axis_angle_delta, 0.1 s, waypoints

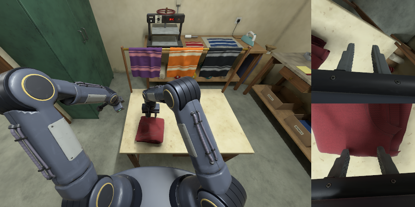R 508 32 909, 0 0 -100, 0 100 0, 49. L 538 234 990, 42 0 -91, 79 50 37, 30. Base. Head 0 50. Camera 51 2 1600, 64 0 -77, 0 -100 0

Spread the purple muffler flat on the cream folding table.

right position: 1.7 -7.2 5.0; rotation: 0.36 0.89 -0.28 0.2
left position: 0.0 0.0 0.0
base: 0.0 0.0 0.0
head: 0.1 0.0
